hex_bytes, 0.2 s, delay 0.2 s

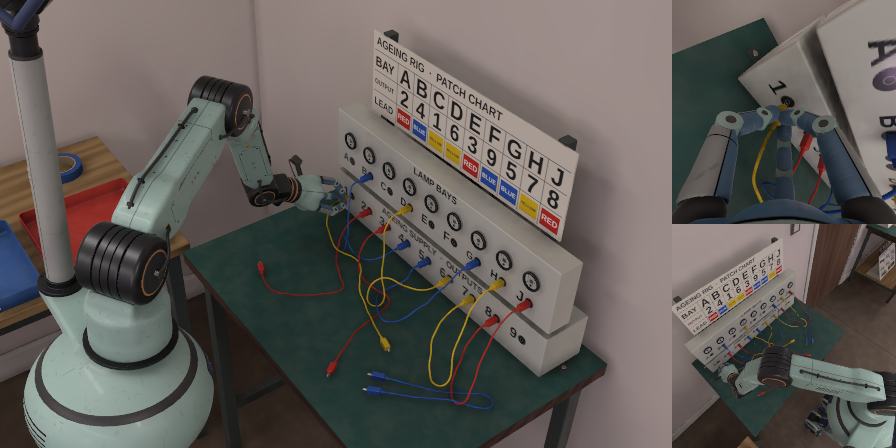R 6 1258 1676, 73 49 48, 68 -43 -60, 3, tips 0 -14 145, 2 0 143, -11 7 146. Base. Camera 2090, 0 63 78, 100 0 0

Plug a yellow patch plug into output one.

81180983E800800800FFF80080F7FE80080080080B7E97F6800800800
